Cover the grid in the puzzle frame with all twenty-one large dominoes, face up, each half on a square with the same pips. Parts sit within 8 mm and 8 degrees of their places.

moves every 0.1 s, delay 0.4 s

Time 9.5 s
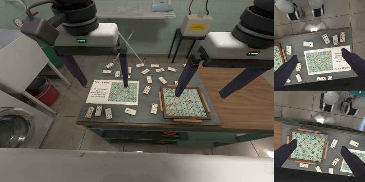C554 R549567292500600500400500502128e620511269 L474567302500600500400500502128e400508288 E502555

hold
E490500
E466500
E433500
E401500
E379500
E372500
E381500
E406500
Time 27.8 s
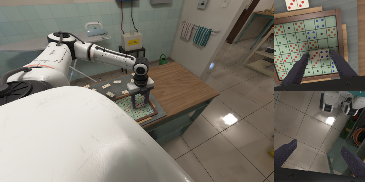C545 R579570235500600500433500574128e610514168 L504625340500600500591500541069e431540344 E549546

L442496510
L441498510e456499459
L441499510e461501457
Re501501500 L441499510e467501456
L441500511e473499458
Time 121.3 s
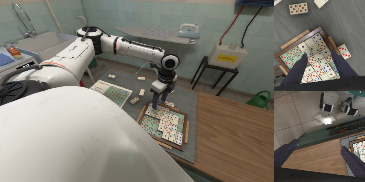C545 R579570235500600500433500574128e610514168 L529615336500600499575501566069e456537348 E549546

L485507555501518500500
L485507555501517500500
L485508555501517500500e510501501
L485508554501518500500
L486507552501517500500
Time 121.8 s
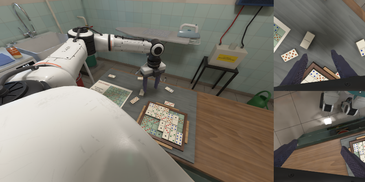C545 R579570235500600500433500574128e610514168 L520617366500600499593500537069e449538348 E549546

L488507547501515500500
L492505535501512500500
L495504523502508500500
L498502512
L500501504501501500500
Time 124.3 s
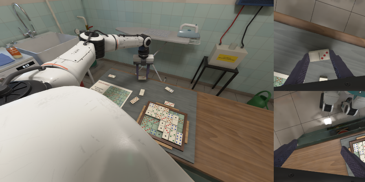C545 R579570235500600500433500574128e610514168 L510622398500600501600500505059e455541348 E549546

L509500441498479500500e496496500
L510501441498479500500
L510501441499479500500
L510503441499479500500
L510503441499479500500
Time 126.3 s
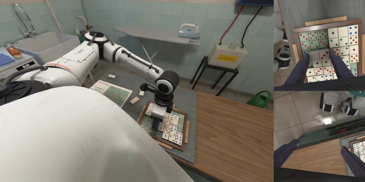C545 R579570235500600500433500574128e610514168 L525622310500600500540500592059e461541348 E549546

L501503500505500498500
L500502499506500498500
L500502499507500497510
hold
hold
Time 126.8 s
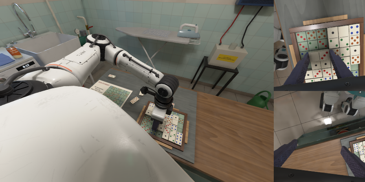C545 R579570235500600500433500574128e610514168 L526626310501600502540498592059e462543348 E549546

L500500501500500500500
hold
hold
hold
hold
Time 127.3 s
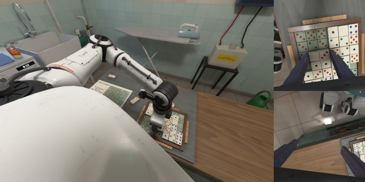C545 R579570235500600500433500574128e610514168 L526627310504599510540489591069e464544347 E549546

L500494499499500500500
L499488500498499501500
L493489509498496501500
L486493520499492500500
L477494532499486499500e459492500
L470494541498482499500
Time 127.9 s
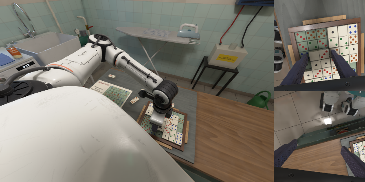C545 R579570235500600500433500574128e610514168 L526625310504599509539490591069e464543348 E549546

L466495546498480499500
L464497548499479499500
L464498549499479500500
L464498549498478500500
L464499549499478500500
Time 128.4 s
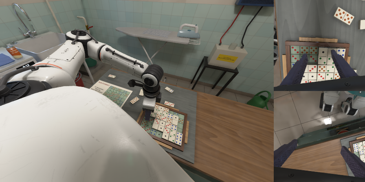C545 R579570235500600500433500574128e610514168 L514621326503600507517493598069e446540347 E549546

L464500549499479500500
L464501549499479500500
L464501550499478500500
L464501549499478500500
L464502549500479500500
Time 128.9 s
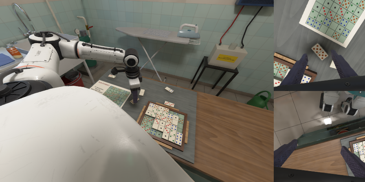C545 R579570235500600500433500574128e610514168 L494620353502600504475496597069e421539339 E549546

L464502550500479500500
L464503549499479501500
L464503549499478501500
L465503549500478501500e515500510
L467503546500480501500e520499512
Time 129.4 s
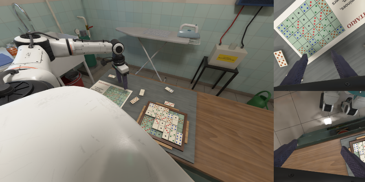C545 R579570235500600500433500574128e610514168 L473621380502600502438499579069e413539335 E549546

L471502542500483501500
L478501532501487501500
L486501521501491501500
L493501511501495501500
hold
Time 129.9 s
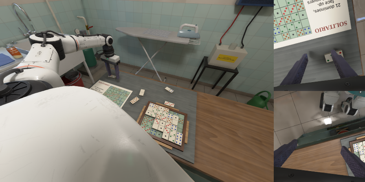C545 R579570235500600500433500574128e610514168 L454623406501600500412501548069e421539339 E549546

hold
hold
L500509500
L500518500
L501517501
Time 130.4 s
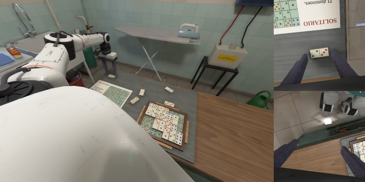C545 R579570235500600500433500574128e610514168 L448623414500600500407500537069e429541343 E549546

L501511500500501500486
L500506500
hold
hold
hold
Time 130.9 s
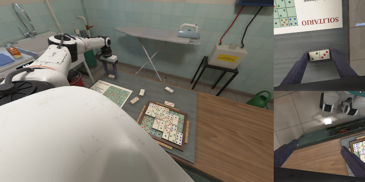C545 R579570235500600500433500574128e610514168 L448629414500600500407500537069e430543343 E549546

hold
L500497500
L500487500
L501478498
L507482490500504500500
L515490479500510500500
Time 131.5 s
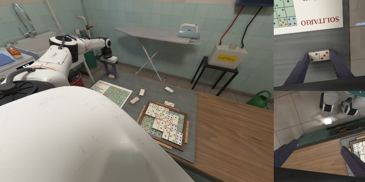C545 R579570235500600500433500574128e610514168 L448630414500600500407500538059e431544343 E549546

L523494466499515500500
L529495455499520499500
L534495449499523499500
L537496447499524500500
L537498446498524500500
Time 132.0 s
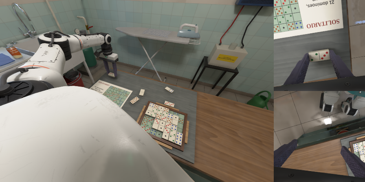C545 R579570235500600500433500574128e610514168 L451623410499600501410499545059e424540341 E549546

L537499446498524500500
L536500445499524500500
L537501445499525500500
Re500500499 L537501446498525499500e513498508
L537502446498524500500
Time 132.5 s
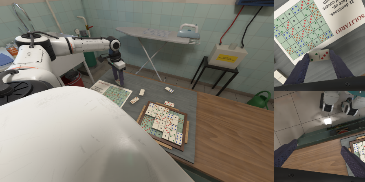C545 R579570235500600500433500574128e610514168 L470620383500600501437499577059e413539335 E549546

L537501446499524500500
L536503445499524500500
L537503446499524499500
L536503447499524500500e545500516
L534502450499523500500e549498514
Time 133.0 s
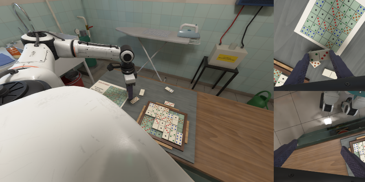C545 R579570235500600500433500574128e610514168 L490620353500600501478499598059e418539338 E549546

L531502455499521499500
L523501466499515499500
L515501478499509500500
L507501489500505500500
L502500497
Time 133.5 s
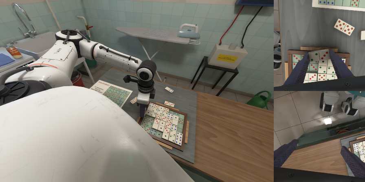C545 R579570235500600500433500574128e610514168 L510621324499600501524500597059e441539346 E549546

hold
hold
L500505500
L500510500
L502510501
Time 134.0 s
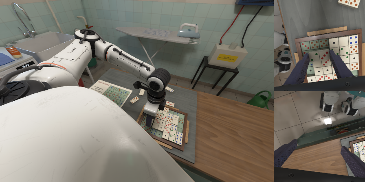C545 R579569235500600500433500574128e610514168 L518622313500600501540500591059e453540348 E549546

L503506501500501499500
L502504501502501499500
L500502500505500498500
L500502500507500497500
L500502500507500497510
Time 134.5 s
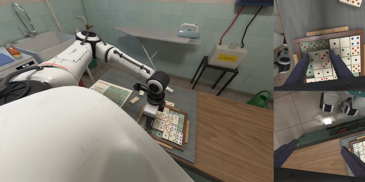C545 R579569235500600500433500574128e610514168 L518625313500600500540500592059e454541348 E549546

L500501500504500498500
hold
L500500500
hold
hold
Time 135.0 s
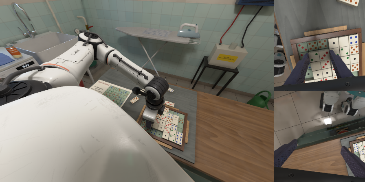C545 R579569235500600500433500574128e610514168 L519626313504599510541490591059e455542348 E549546

hold
hold
L500494500499500500500
L499488500498500501500
L490489506498498501500
L479492513499497500500
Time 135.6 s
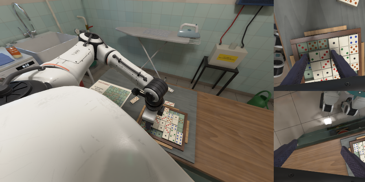C545 R579569235500600500433500574128e610514168 L519626313505599510541489591069e455542348 E549546

L466493520499496500500
L455493525498494501500
L448495525498493501500
L444497524498493500500
L442499522498492501500
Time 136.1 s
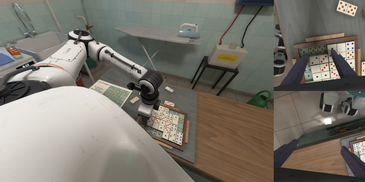C545 R579569235500600500433500574128e610514168 L512621317504600508538491592069e447540347 E549546

L441500519499492501500
L440502516499493501500
L439503513498493502500e454498445
L439503509498492502500e463500443
L439504506499492501500e469497443
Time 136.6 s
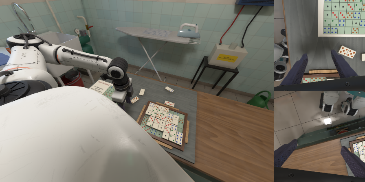C545 R579569235500600500433500574128e610514168 L482619330503600504525495597069e410539332 E549546

L442504503499493501500e477495447
L447504501499494502500e485496456
L461503500499495502500
L474502499499497501500
L487501499
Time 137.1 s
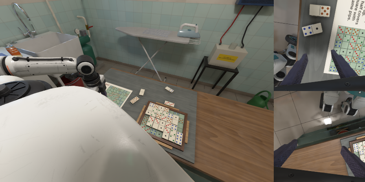C545 R579569235500600500433500574128e610514168 L449622335502600501511498599069e385538300 E549546

hold
hold
hold
L500509501500499500500
L500517501
